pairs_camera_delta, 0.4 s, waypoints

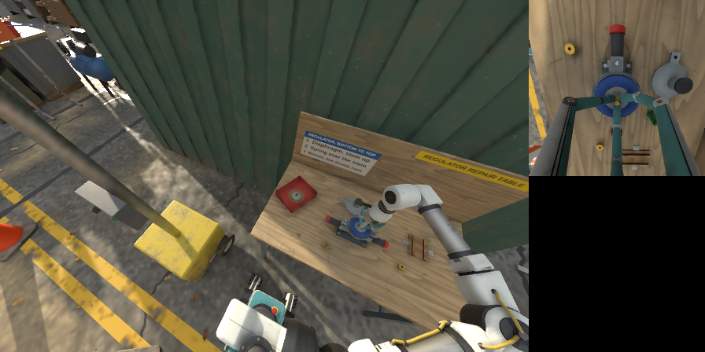R 465 237 838, 1 58 82, 84 -45 31, 8, tips 0 -10 198, 9 5 198, -9 5 199. Base. Camera 944, -1 -58 -82

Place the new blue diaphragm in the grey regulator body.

position x=-1 y=+5 z=+6 grip=+7 thumb thumb_x=+0 thumb_y=+18 thumb_z=-7 index index_x=-24 index_y=-14 index_z=-11 middle middle_x=+23 middle_y=-15 middle_z=-11 | base forward=+0 left=+0 turn_left=+0.0
